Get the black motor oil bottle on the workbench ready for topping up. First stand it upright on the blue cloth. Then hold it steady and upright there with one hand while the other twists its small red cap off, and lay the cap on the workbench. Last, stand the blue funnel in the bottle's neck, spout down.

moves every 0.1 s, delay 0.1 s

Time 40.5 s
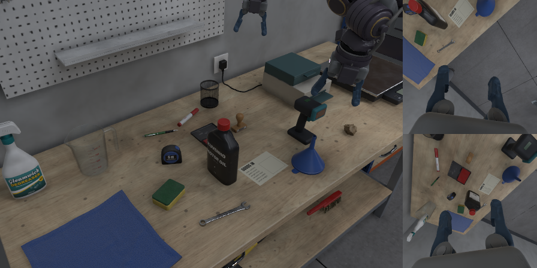C538 R538605514490599492599509486072e584518486 L574602414493599514594511468072e636525399

hold
B501502496
B503508485
B506517470
B510525456
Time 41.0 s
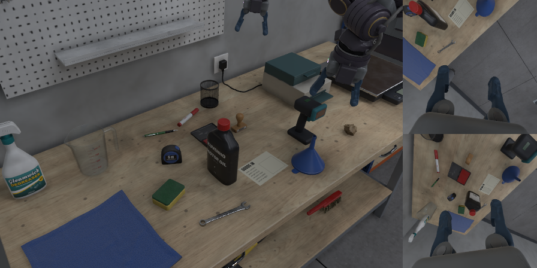C538 R541605516490599493598509481072e585518486 L572603414494599514593511464072e634525396

B513531444
B515535435
B517538429
B518540426
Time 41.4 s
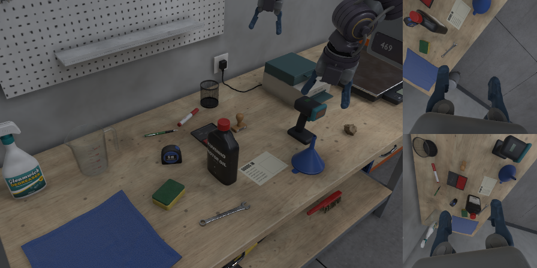C538 R554605519488599495593509464072e592518481 L566603413497599515585510448072e624525385

B517540427
B516537431
B514533439
B512528449
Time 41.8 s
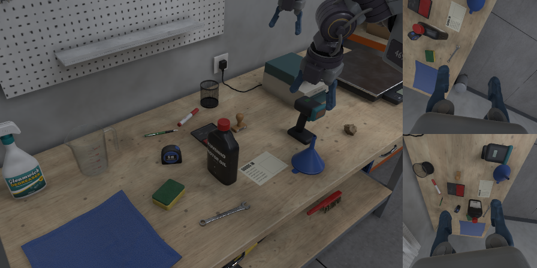C538 R569605520487599497583509446072e599518475 L559602414500599515572510432072e610525374

B508521462
B505513476
hold
hold
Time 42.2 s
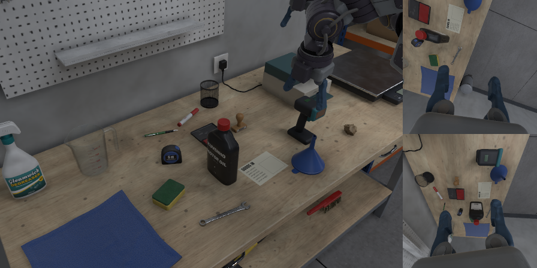C538 R575605519487599498579509439072e601518472 L557602414501599515566511426072e604525371

hold
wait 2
L500501500
R500504500e500504500 L500504500e500504500
R500511500e500511500 L500511500e500511500
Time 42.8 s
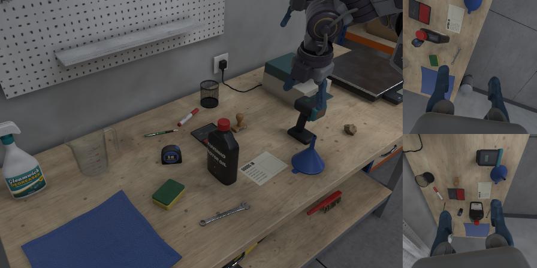C538 R575605519487599498579509439072e601519473 L557603415501599515567511426072e604525371

R500520500e499519500 L500520500e500519500
R500528500e498525501 L500527500e498525500
R500531500e497527502 L500530500e498527500
R500529500e499526501 L500528500e499527500
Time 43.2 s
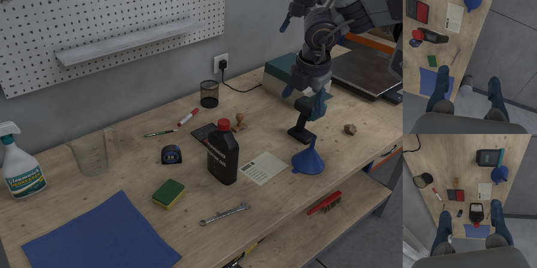C538 R575613519488599498579509439072e600526473 L557610415501599515567511426072e604533371

R500527500e500526500 L500527500e500526500
R500525500e501526500 L500526500e500526500
R500526500e500526500 L500526500e500526500
R500526500e500526500 L500526500e500526500
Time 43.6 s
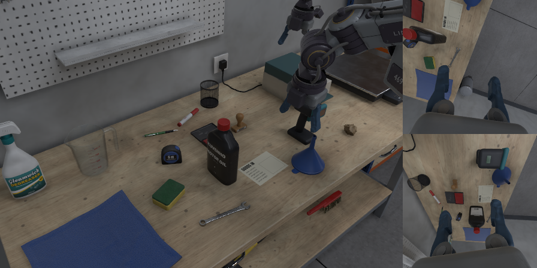C538 R575622519487599498579509439072e600536473 L557620415501599515567511426072e604542371

R500526500e500526500 L500526500e500526500
R500525500e500526500 L500526500e500526500
R500523500e501525499 L500523500e501525500
R500518500e504523497 L500518500e503523500
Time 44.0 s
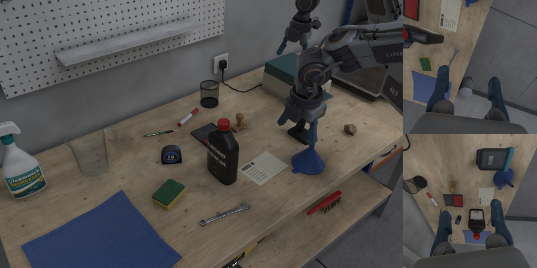C538 R575631519487599498579509439072e600545473 L557629415501599515567511426072e603551371

L500510500
R500504500
hold
hold
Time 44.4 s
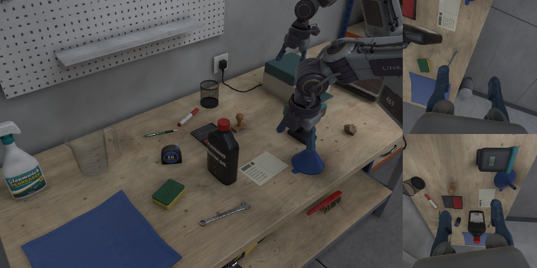C538 R575635519487599498579509439072e601548473 L557632415501599515567511426072e604555371

hold
hold
R496500496499500500488
R491500491499501501500
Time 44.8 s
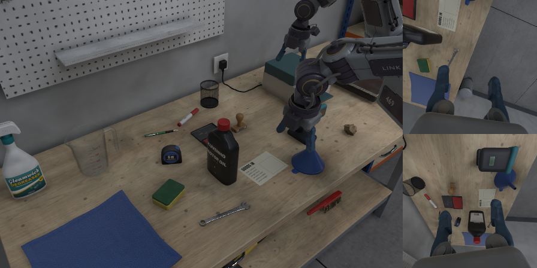C538 R575635519487599498579509439072e601548473 L557632415501599515567511426072e604555371

R482499482497502503500
R474499473495503505500
R464499463491504508500
R456499456488506510500
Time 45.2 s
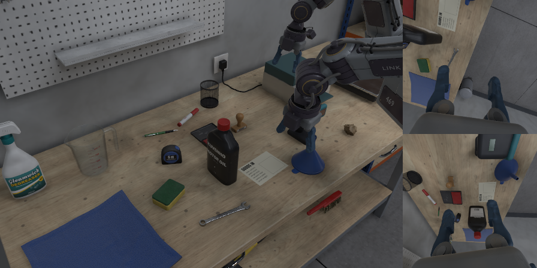C538 R567635511483598493576509436060e601548471 L557633415501599515567511426072e604555371

R450498451485508512500
R448497448483508513500
R448496447482508513500e492504504
R448497447482508512500
